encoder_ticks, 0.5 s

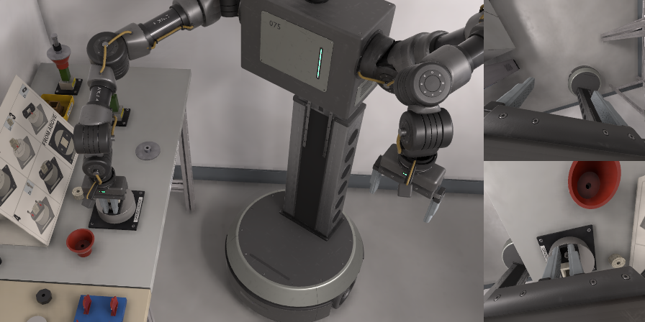R joints 83 23 -105 63 -71 2 98, 620 -262 75, 1 0 -100, 55 -83 0, 15. L joints -12 141 17 110 -66 45 134, 418 446 462, 0 0 -100, 0 -100 0, 110. Torso joints 819. Camera 1184 621 1413, -52 -39 -76, -60 80 0
2998,2310,850,2767,1239,2073,3162,15,1908,3658,2239,3302,1300,2561,3575,110,819

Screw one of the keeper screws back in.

2995,2299,847,2726,1235,2089,3134,13,1906,3658,2238,3299,1300,2561,3572,110,819
